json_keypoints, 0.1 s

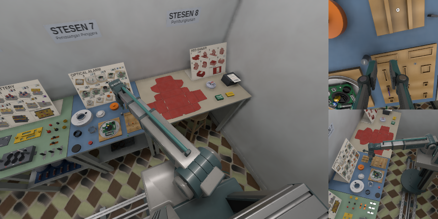R 668 237 77, 0 1 -100, -17 -99 -1, 22. Base. Camera 23 144 830, 55 -21 -81, -35 -94 0
{"arm": {"points": [668.8, 236.1, 197.3, 671.9, 257.8, 77.4, 664.7, 216.3, 77.1]}, "base": [0.0, 0.0, 0.000]}

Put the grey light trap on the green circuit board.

{"arm": {"points": [705.1, 175.2, 194.7, 710.3, 195.1, 74.7, 700.3, 154.3, 74.8]}, "base": [0.0, -0.1, 0.000]}
